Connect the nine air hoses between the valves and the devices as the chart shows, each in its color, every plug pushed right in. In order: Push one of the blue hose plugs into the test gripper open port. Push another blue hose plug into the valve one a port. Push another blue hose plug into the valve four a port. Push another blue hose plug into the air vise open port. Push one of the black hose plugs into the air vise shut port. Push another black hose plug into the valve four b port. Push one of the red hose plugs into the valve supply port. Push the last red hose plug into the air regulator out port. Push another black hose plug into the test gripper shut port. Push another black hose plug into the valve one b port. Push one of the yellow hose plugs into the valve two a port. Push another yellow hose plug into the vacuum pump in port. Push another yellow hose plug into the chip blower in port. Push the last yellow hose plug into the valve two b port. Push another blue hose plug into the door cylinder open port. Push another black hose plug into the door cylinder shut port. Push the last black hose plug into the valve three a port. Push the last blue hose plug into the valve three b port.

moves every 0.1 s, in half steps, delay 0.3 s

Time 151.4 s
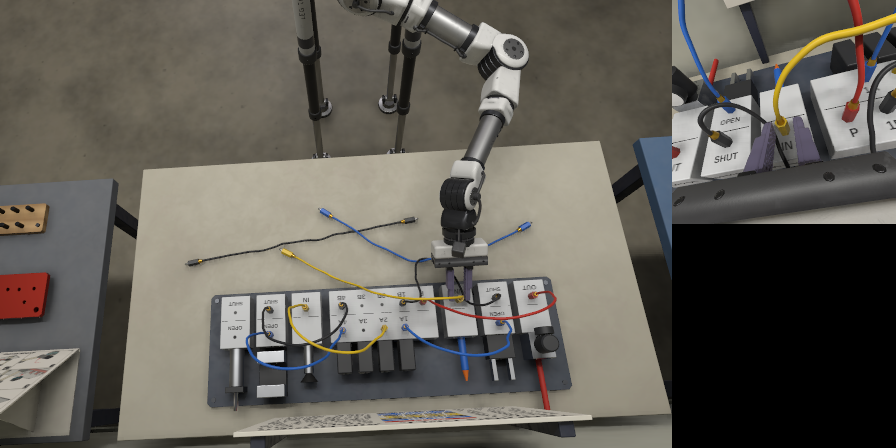C571 R556762296504558418400501495024e587730428

R495460592506496502500
R495474604512492501500
R492486614516490501500
R490494618520488503500e513474565
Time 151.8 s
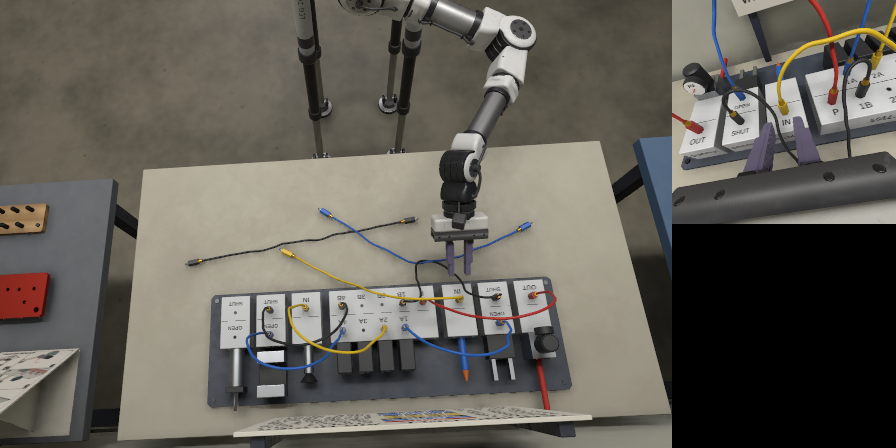C571 R556753310504558419400500495024e592727439

R482498617524484503500e511464551
R460502608532480506500e507458510
R435506593538474510500e504456462
R410508567543470512500
